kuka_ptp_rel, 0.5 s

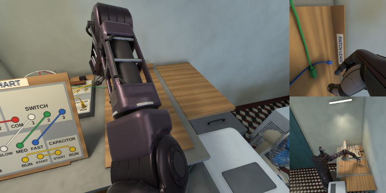R joints -38 129 -30 84 -101 52 -109, 272 -672 74, -66 -29 -70, 41 -91 -1, 12, tips 12 22 105, 13 57 105, 6 36 62, -8 34 55, -18 32 50. Torso joints 576. Base. Head -80 42. Camera 65 -86 484, 13 -73 -67, -98 -17 0

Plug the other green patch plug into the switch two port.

PTP_REL {A1 -3.34, A2 -0.17, A3 2.04, A4 -1.70, A5 0.29, A6 1.46, A7 -0.20}
GRIP(11.6)
